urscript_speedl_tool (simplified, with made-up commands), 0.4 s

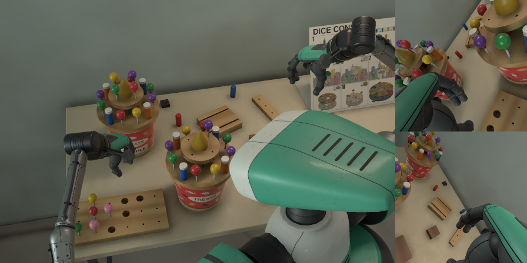R 272 769 879, 1 100 0, -67 1 74, 53, tips 15 13 124, 24 80 125, 7 81 125, -10 40 66, -21 39 59. L -202 950 759, 3 100 -1, -36 0 -93, 33, tips 15 -23 124, 23 -71 126, 6 -71 125, -10 -41 66, -21 -39 60. Base. Camera 1126, 0 73 68, 100 0 0

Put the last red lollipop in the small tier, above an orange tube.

right: speedl(in_tool([0.000, 0.000, 0.000, 0.00, 0.00, 0.00]), a=5)
right: rq_move(113)
right: set_thumb([0.000, 0.000, 0.000])
right: set_index([0.000, 0.000, 0.000])
right: set_middle([0.000, 0.000, 0.000])
right: set_ring([0.000, 0.000, 0.000])
right: set_little([0.000, 0.000, 0.000])
left: speedl(in_tool([-0.099, 0.164, 0.120, -0.01, -0.06, 0.39]), a=5)
left: rq_move(169)
left: set_thumb([0.000, 0.000, 0.000])
left: set_index([0.000, 0.000, 0.000])
left: set_middle([0.000, 0.000, 0.000])
left: set_ring([0.000, 0.000, 0.000])
left: set_little([0.000, 0.000, 0.000])
set_base([0.000, 0.000, 0.000])
